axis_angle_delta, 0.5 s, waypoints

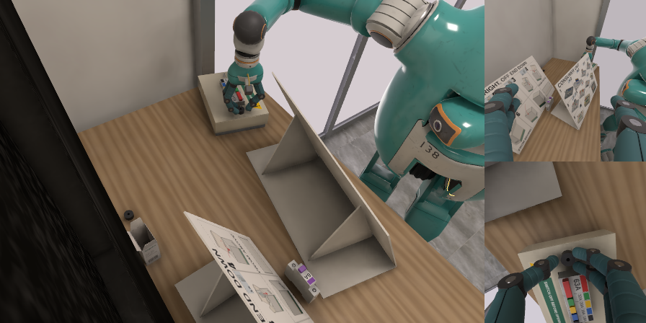R 198 -505 83, 1 0 -100, 66 -75 0, 19, tips 0 -18 145, 12 18 146, -12 18 147. L 452 117 413, -9 -91 -40, -100 10 0, 126, tips 0 75 145, 12 -74 147, -12 -74 147. Base. Camera 818 -150 739, -55 -30 -78, -55 83 7

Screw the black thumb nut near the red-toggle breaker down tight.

right position: -0.1 -0.2 0.4; rotation: -0.01 0.00 1.00 65.1; gripper: 2.1; thumb: 0.0 -0.2 0.0; index: 0.0 0.0 0.0; middle: 0.0 0.0 0.0
left position: 0.0 0.0 0.0; rotation: 0.35 0.52 0.78 0.2
base: 0.0 0.0 0.0
